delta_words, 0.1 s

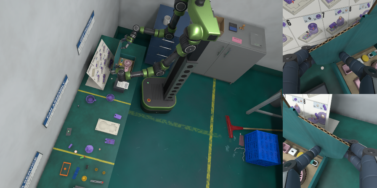R 29 1699 1386, -73 65 -22, -29 0 96, 36, tips 0 -27 145, 12 26 147, -12 26 147. L -37 1698 1085, -57 65 50, 66 0 75, 36, tips 0 27 145, 12 -26 147, -12 -26 147. Base. Camera 2666, 13 89 43, 99 -14 0

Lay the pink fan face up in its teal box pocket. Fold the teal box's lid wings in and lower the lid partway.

R right 5 near 3 cw 13 open 1t500500500i500500500m500500500 L right 7 away 1 ccw 13t500500500i500500499m500500500 B500500500
